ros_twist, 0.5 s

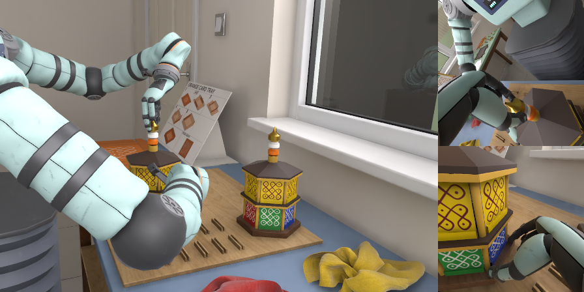R 447 61 32, -32 59 -74, 87 49 2, 33, tips 17 7 105, 14 70 105, 5 36 61. L 416 120 227, -1 -1 -100, 63 77 -1, 12, tips 14 -22 104, 13 -56 105, 5 -37 54. Base. Camera 172 -770 415, 41 88 -25, 91 -42 3

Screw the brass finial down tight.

right_twist: {linear: {x: 0.000, y: 0.000, z: 0.000}, angular: {x: 0.00, y: 0.00, z: 0.00}}
right_gripper: {position: 0.035}
right_thumb: {thumb_x: 0.000, thumb_y: 0.000, thumb_z: 0.000}
right_index: {index_x: 0.000, index_y: 0.000, index_z: 0.000}
right_middle: {middle_x: 0.000, middle_y: 0.000, middle_z: 0.000}
left_twist: {linear: {x: 0.001, y: 0.001, z: 0.000}, angular: {x: 0.00, y: -0.01, z: -0.14}}
left_gripper: {position: 0.000}
left_thumb: {thumb_x: 0.001, thumb_y: 0.008, thumb_z: 0.002}
left_index: {index_x: -0.002, index_y: -0.012, index_z: 0.004}
left_middle: {middle_x: 0.000, middle_y: 0.000, middle_z: 0.000}
cmd_vel: {linear: {x: 0.000, y: 0.000}, angular: {z: 0.000}}
